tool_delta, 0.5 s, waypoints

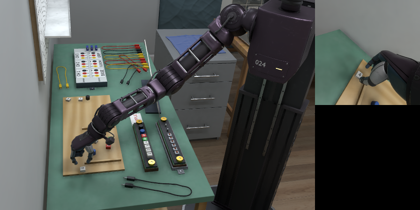R -199 845 923, 0 100 0, -97 0 -22, 17, tips 12 19 105, 13 60 106, 5 37 62, -8 34 55, -18 32 50. Base. Camera 896, 4 54 84, 100 -7 0

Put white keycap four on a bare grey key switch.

R499497529500500500499t500500500i500501500m500500500r500500500l500500500 B500500500
